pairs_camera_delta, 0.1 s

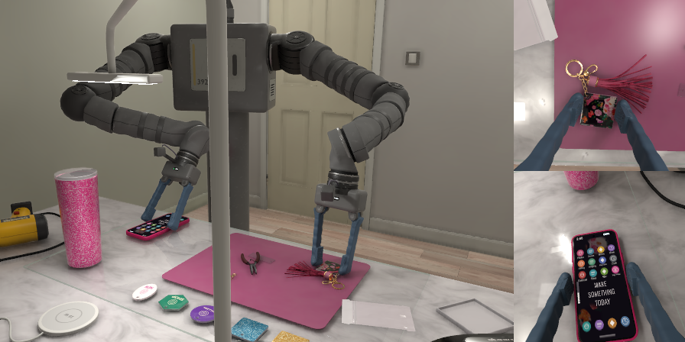R -255 129 1172, -34 89 -30, -83 -14 54, 80. L 156 193 936, -13 99 9, -79 -15 59, 49. Camera 446, 0 -97 -25

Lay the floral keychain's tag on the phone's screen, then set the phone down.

R: position x=+1 y=-9 z=-3 rotation rx=+0.0 ry=-0.5 rz=-0.1 grip=-10 | L: position x=-2 y=-7 z=+0 rotation rx=+0.1 ry=+0.2 rz=+0.0 grip=-4
